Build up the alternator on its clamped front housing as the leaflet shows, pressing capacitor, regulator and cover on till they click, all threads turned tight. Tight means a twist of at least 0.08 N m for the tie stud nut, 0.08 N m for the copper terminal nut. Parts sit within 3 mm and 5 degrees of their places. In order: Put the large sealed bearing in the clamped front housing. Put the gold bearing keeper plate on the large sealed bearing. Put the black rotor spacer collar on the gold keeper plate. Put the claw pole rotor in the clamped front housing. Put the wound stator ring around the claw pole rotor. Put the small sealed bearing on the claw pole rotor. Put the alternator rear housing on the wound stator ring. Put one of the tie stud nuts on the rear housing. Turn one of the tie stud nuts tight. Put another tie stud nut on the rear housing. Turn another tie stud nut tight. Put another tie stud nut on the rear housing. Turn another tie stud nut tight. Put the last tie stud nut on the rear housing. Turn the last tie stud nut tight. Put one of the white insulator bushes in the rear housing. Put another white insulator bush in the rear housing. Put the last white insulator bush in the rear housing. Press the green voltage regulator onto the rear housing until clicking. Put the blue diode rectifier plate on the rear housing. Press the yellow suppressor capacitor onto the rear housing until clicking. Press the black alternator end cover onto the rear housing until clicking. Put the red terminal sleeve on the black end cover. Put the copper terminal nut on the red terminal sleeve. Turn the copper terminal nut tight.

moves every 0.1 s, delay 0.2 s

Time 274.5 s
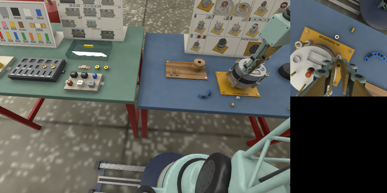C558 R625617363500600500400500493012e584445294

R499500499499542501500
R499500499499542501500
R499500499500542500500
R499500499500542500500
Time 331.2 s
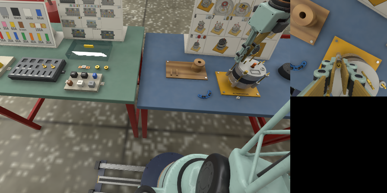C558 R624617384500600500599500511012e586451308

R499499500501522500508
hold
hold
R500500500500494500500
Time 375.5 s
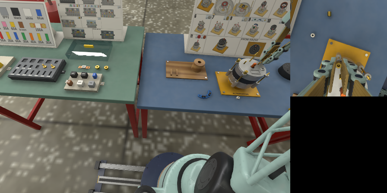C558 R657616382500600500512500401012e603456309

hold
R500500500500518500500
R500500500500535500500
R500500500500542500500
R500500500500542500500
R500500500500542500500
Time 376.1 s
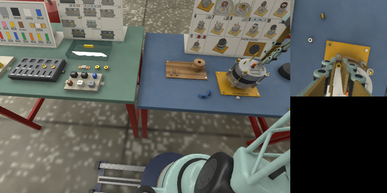C558 R657616381500600500479500402012e603456309

R500500500500542500500
R500500501500542500500
R500500501500542500500
R500500501500542500500
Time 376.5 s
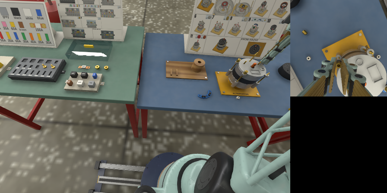C558 R657616381500600500426500432012e603456309

R500500500500542500500
R500500501500543500500
R500500501500542500500
R500500501500542500500
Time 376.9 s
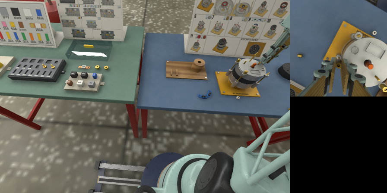C558 R657616381500600500401500488012e603456309

R500500500500542500500
R500500500500542500500
R500500500500542500500
R500500501500543500500
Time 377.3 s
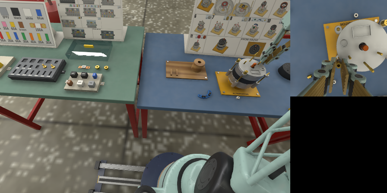C558 R657616381500600500412500548012e603456309

R500500500500542500500
R500500500500542500500
R500500500501542500500
R500499500500542500500
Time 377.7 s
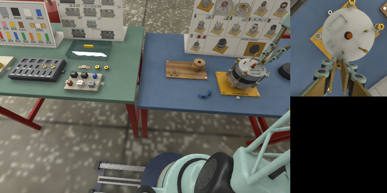C558 R657616381500600499456500590012e603456309

R500499500500542500500
R500499500500542500500
R500499500500542500500
R500499500500543500500
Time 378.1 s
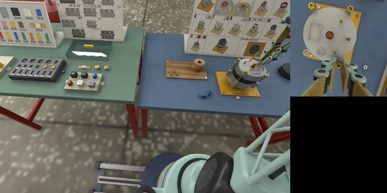C558 R657616381500600500517500599012e603456309

R500499500500542500500
R500499500500542500500
R500499500500542500500
R500499500500542500500
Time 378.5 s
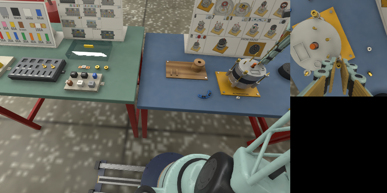C558 R657617382500600500571500571012e603456309

R500499500500542500500
R500499500500542500500
R500499500500542500500
R500499500500543500500
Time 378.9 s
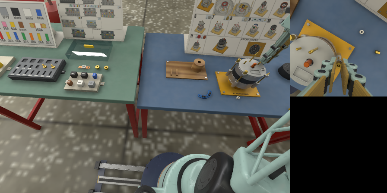C558 R657617382499600499599501516012e603456309

R500499500500537500510
R500499500500521500508
R500499500500507500500
hold
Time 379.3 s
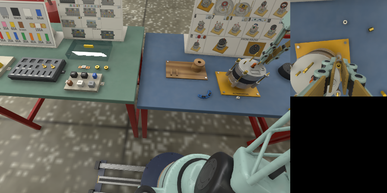C558 R657616382500600500592500461015e603456309

R500501500500494500500
R500500500500479500500
R500500500500465500500
R500500500500458500500
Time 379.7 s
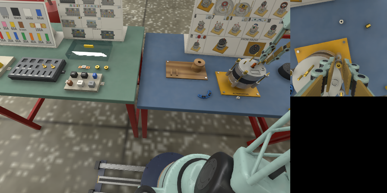C558 R657616382500600500594500465020e603456309

R500500500500457500500
R500500500500458500500
R500500500500458500500
R500500500500458500500
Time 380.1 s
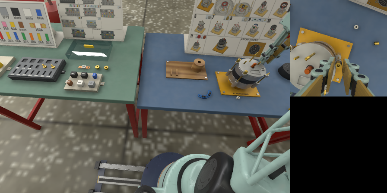C558 R657616382500600499597500524020e603456309

R500500500500458500500
R500500500500458500500
R500500500500458500500
R500500500500458501500
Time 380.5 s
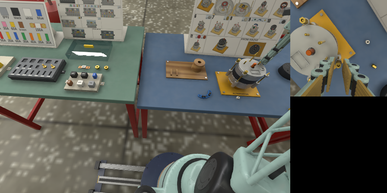C558 R657616382500600500565500576020e603456309

R500500500500458501500
R500501500500458500500
R500500500500458500500
R500499500500458500500
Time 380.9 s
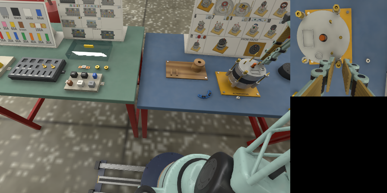C558 R657616382499600500509500600020e603456309

R500500500500458500500
R499500500500458500500
R500500500500458500500
R500500500500458500500
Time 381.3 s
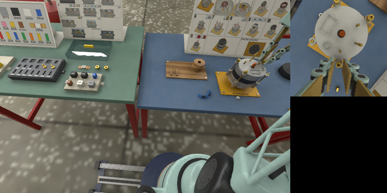C558 R657616382500600500449500586020e603456309

R500500500500458500500
R500500500500458500500
R500500500500458500500
R500500500500458500500
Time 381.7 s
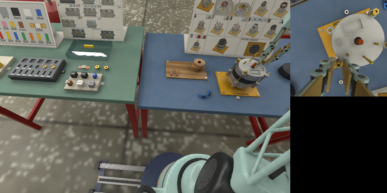C558 R657616382500600500409500541020e603456309

R500500500500458500500
R500500500500458500500
R500500500500458500500
R500500500500458500500
